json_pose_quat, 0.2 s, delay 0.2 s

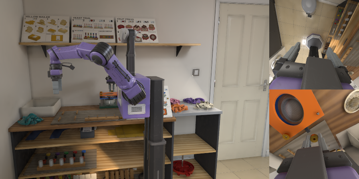R 127 -716 1048, 0 1 -100, -91 40 0, 28. L 499 97 1207, 0 0 -100, 0 -100 0, 94. Base. Camera 273 1319 1417, -18 -97 -17, -98 18 0
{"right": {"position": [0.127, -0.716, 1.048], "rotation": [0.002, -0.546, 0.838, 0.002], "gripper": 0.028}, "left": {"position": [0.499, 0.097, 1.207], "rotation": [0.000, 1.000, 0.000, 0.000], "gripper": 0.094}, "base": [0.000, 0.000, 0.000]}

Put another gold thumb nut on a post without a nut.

{"right": {"position": [0.074, -0.769, 1.063], "rotation": [-0.002, -0.633, 0.774, 0.002], "gripper": 0.000}, "left": {"position": [0.499, 0.097, 1.208]}}
